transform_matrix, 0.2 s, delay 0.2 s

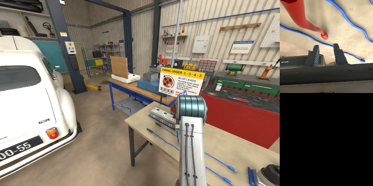R 460 -171 56, -50 2 -87, -1 -100 -1, 33. Base. Camera 16 147 655, 90 -3 -43, -4 -100 0
matrix: 0.869 -0.012 -0.495 0.460 -0.005 -1.000 0.016 -0.171 -0.495 -0.012 -0.869 0.056; gripper: 0.033
base: 0.000 0.000 0.000

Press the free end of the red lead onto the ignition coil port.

matrix: 0.954 0.081 -0.288 0.460 0.079 -0.997 -0.020 -0.169 -0.289 -0.004 -0.957 0.036; gripper: 0.021
